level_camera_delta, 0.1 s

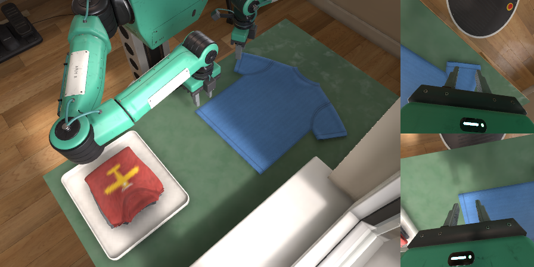R -15 779 575, 1 100 0, 75 0 66, 40. L 119 796 789, 0 100 0, 34 0 94, 41. Base. Camera 846, -3 87 50, 100 3 0

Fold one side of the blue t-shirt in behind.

R498511506500500500500 L497514500500497500500
